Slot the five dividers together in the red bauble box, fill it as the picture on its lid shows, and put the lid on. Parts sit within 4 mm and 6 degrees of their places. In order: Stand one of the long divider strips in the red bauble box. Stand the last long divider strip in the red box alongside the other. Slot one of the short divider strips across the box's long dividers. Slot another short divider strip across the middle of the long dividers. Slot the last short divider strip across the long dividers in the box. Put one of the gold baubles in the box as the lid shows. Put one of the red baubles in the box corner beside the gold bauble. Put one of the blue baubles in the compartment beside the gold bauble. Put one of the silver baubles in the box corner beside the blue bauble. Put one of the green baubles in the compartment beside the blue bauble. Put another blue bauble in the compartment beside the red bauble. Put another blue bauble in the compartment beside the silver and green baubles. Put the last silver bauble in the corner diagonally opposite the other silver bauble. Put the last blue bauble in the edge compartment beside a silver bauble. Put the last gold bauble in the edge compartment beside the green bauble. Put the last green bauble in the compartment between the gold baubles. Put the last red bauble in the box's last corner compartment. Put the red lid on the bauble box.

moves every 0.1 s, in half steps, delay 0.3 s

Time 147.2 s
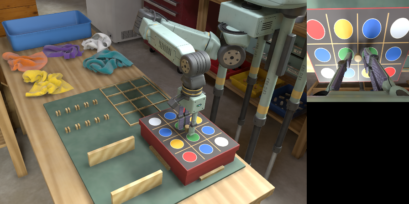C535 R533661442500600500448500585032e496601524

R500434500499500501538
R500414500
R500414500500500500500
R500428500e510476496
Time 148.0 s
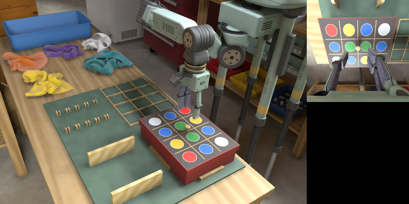C535 R533640442500600500448500585058e499592525

hold
hold
hold
hold
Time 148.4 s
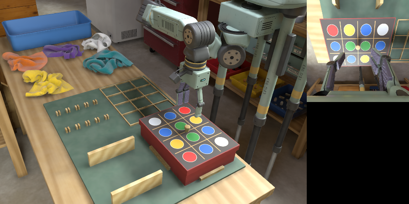C535 R533639442500600500448500585070e500592524

hold
hold
hold
hold
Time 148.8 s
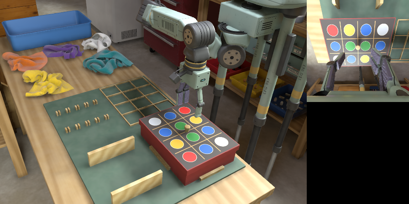C535 R533639442500600500448500585070e500592524

hold
hold
hold
hold
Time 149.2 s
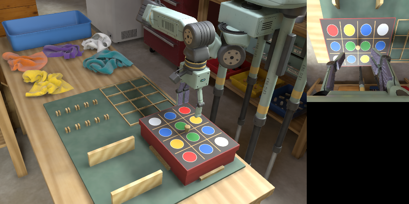C535 R533639442500600500448500585070e500592524

done
